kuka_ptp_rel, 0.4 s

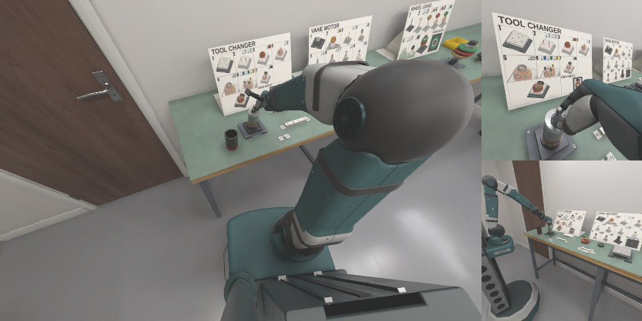R joints -2 4 127 2 42, 568 48 987, 26 41 -88, 86 -51 1, 0, tips 17 35 123, 16 56 124, 6 44 67. Torso joints 546. Base. Camera 8 166 1483, 52 -5 -85, -10 -99 0

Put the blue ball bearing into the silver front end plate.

GRIP(8.0)
SET_thumb({thumb_x 1.1, thumb_y -9.6, thumb_z 0.8})
SET_index({index_x 0.0, index_y 9.3, index_z 1.2})
SET_middle({middle_x 0.1, middle_y 0.1, middle_z 1.9})
